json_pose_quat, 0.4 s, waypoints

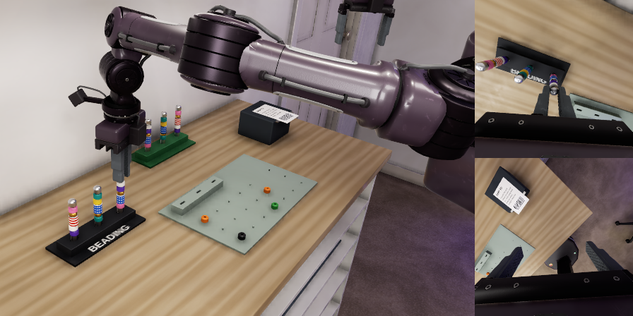R 555 -229 1209, 0 0 -100, -43 -90 0, 110. L 566 432 996, 0 0 -100, 56 -83 0, 14. Base. Camera -205 831 1509, 65 -59 -47, -63 -77 11
{"right": {"position": [0.555, -0.229, 1.209], "rotation": [0.000, -0.976, 0.218, 0.001], "gripper": 0.110}, "left": {"position": [0.566, 0.432, 0.996], "rotation": [0.000, 0.957, 0.290, 0.001], "gripper": 0.014}, "base": [0.000, 0.000, 0.000]}

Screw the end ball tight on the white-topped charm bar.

{"left": {"position": [0.566, 0.433, 0.995], "rotation": [0.002, 0.989, -0.150, 0.000], "gripper": 0.009}}
